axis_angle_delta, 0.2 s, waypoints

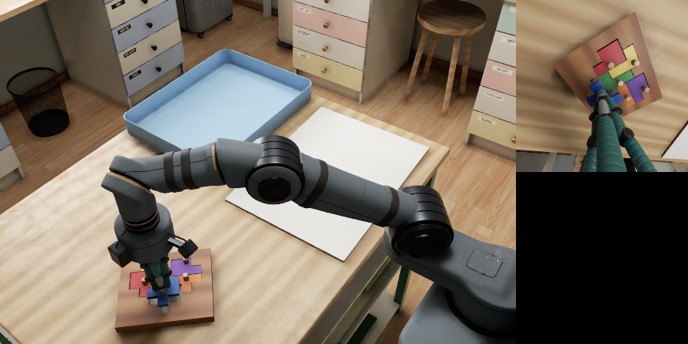R 595 310 65, -1 0 -100, 84 -54 -1, 10. Camera 24 651 957, 48 -55 -68, -78 -62 -5

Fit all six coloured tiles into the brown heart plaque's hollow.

position: 0.1 0.0 -0.4; gripper: 0.6
